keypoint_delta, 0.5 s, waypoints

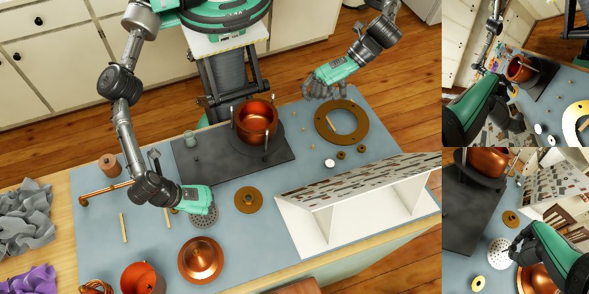R -109 848 324, 0 100 -1, 99 0 15, 3, tips 15 34 124, 16 60 126, 6 44 71, -10 40 62, -21 40 56. L 230 721 574, -6 95 -32, 100 7 2, 36, tips 15 -12 111, 15 -82 112, 6 -44 75, -10 -40 66, -22 -39 59. Base. Camera 929, -6 85 52, 100 7 0

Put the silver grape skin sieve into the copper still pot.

R501490501505501500496501499t504529487i506472487m500500494r500501496l500501496 L500500500t500500500i500499500m500500500r500500500l500500500 B500500500
